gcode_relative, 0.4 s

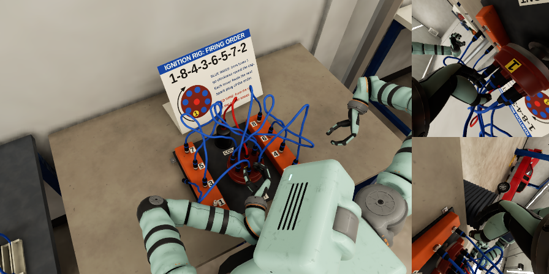R 363 -423 159, 21 81 -54, -98 14 -16, 23, tips 13 22 105, 20 57 105, 5 57 105. L 380 -104 164, 100 1 -4, -1 100 -5, 23, tips 13 -21 104, 20 -57 105, 6 -57 105. Base. Camera 3 212 1052, 52 -22 -83, -43 -90 -3

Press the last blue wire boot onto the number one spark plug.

T2 G91 G1 X-24.1 Y0.9 Z10.5 A1.8 B5.9 C-9.2 S22.4
